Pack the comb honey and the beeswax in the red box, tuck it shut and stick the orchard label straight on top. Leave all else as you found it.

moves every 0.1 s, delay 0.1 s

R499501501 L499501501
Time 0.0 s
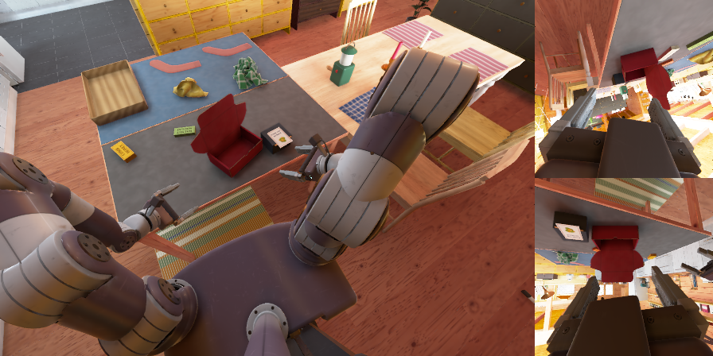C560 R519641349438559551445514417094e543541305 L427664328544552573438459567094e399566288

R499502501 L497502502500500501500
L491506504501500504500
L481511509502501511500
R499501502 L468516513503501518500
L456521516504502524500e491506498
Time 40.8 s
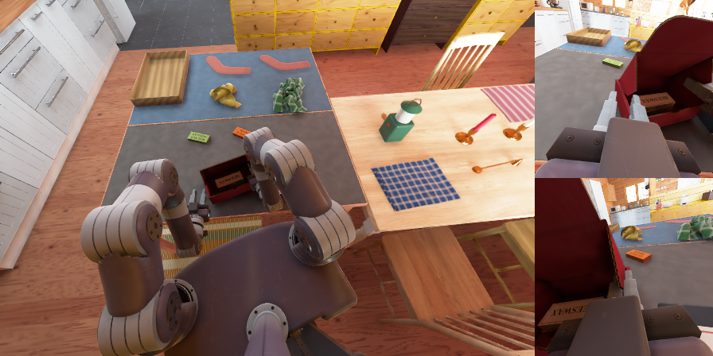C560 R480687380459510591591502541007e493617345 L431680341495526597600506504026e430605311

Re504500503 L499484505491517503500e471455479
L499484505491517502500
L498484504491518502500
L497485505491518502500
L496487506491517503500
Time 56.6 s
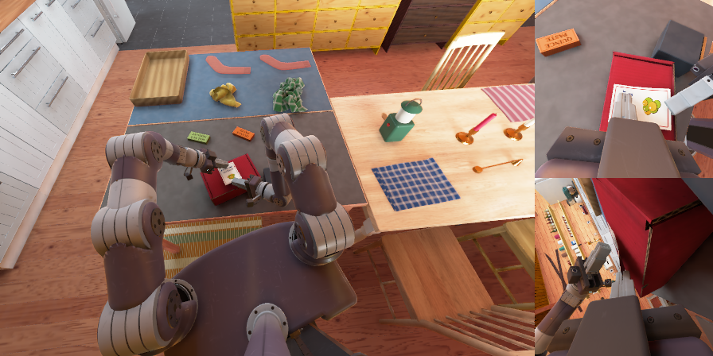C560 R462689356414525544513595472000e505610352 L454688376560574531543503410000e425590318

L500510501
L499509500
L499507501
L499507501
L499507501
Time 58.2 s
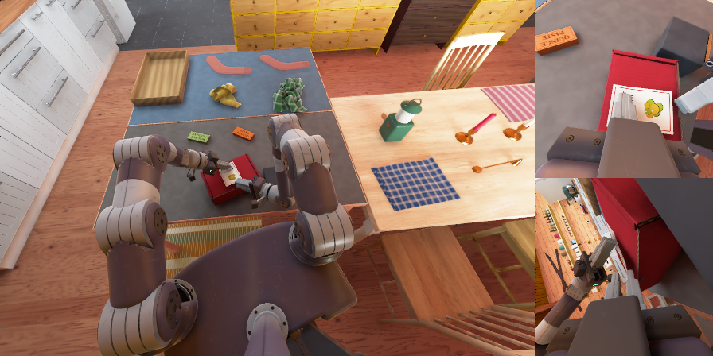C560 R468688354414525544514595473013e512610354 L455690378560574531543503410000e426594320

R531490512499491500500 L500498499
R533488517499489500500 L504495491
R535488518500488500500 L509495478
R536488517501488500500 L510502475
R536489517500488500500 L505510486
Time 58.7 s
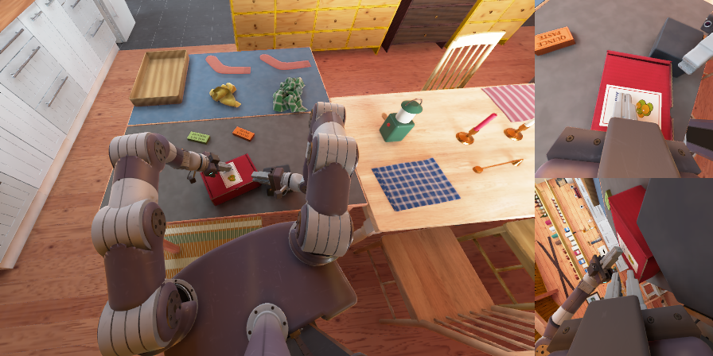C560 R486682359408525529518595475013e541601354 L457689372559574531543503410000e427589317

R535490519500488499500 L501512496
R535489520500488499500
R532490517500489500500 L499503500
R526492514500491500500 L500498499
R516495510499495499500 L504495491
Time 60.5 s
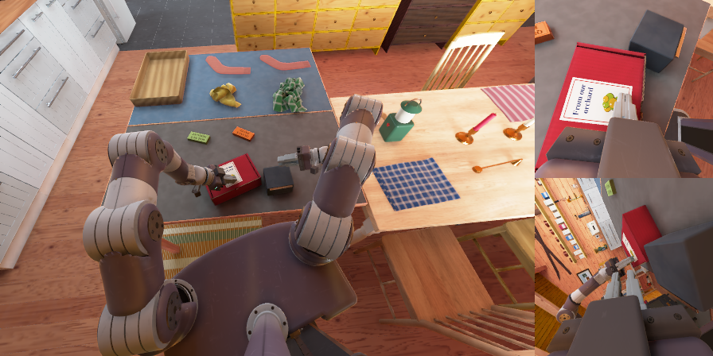C560 R511674371403525503524595481013e558594352 L463691360560574532543504410000e430586316

hold
R499501500500500500527 L497495500499500500540
L493485498499500500540
R498500500 L481480493500500500540
L469483486500500500522
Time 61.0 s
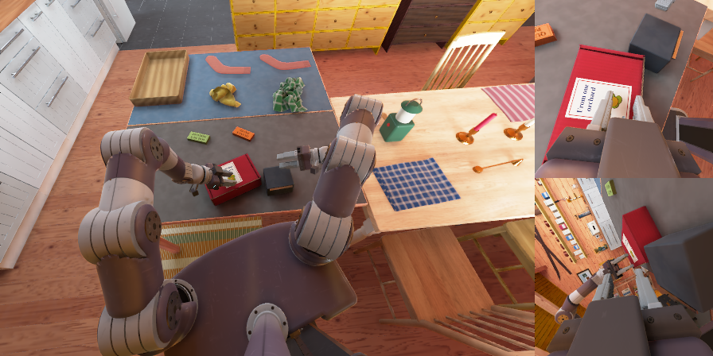C560 R511674370403525503524595481040e558594351 L461687358560574531543503410047e429583314

L463487483
L461490482
L461490482
L461490483
L461490483
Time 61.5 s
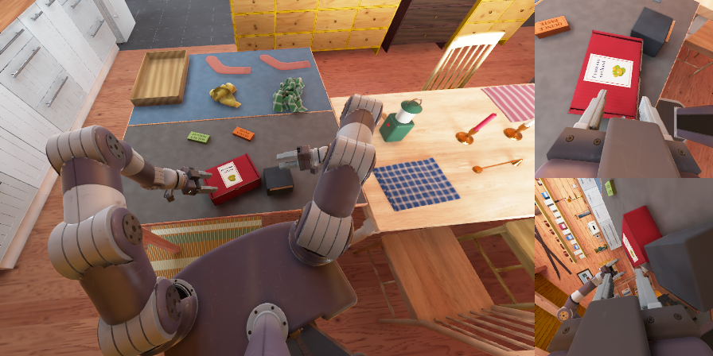C560 R511674370403525503524595481040e558594351 L441679349559574532543504410060e415575307

L462490483
L469493486
L477495490
L487498496
hold
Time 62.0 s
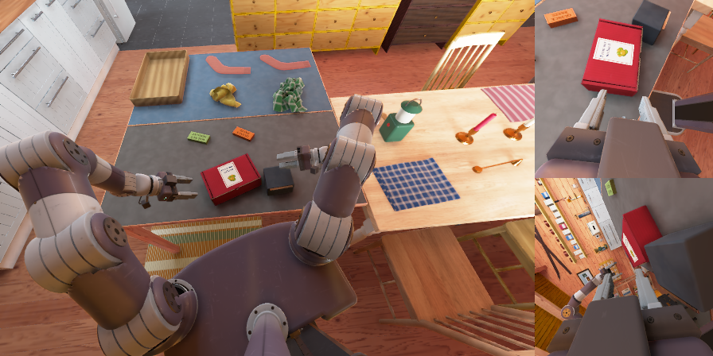C560 R511674370403525503524595481040e558594351 L425675341559574531543504410060e404571300

hold
hold
L498501500
hold
R499500500 L498501500
L497501500
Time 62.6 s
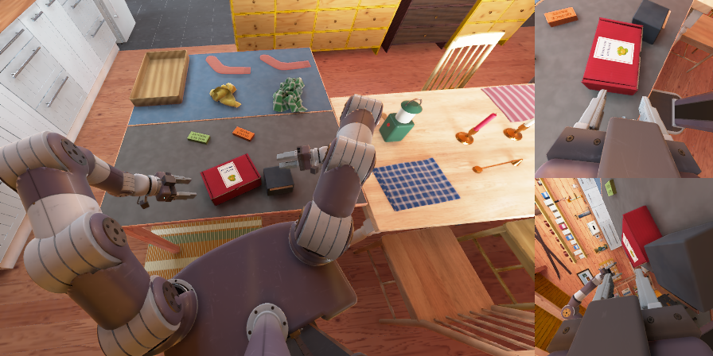C560 R511674370403525503524595481040e558594351 L425675341559574531543503410060e404571299

hold
hold
hold
hold
hold
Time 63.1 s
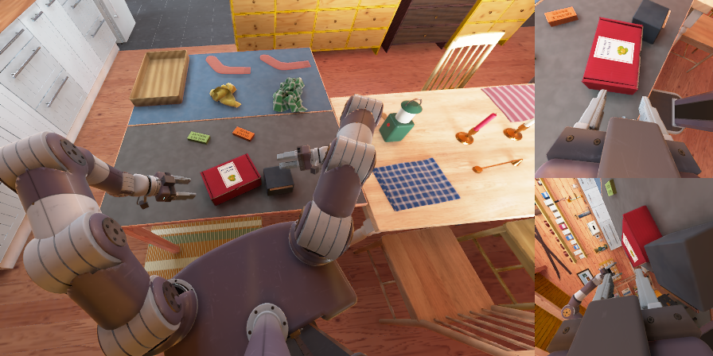C560 R511674370403525503524595481040e558594351 L424675341559574531543503410060e403571299

hold
hold
hold
hold
hold
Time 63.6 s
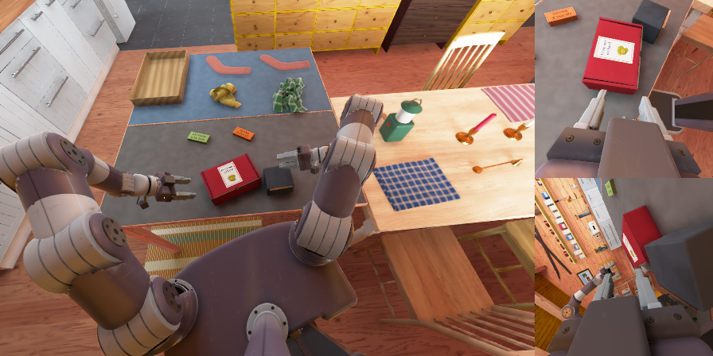C560 R511674370403525503524595481040e558594351 L424675341559574531543503410060e403571299

done
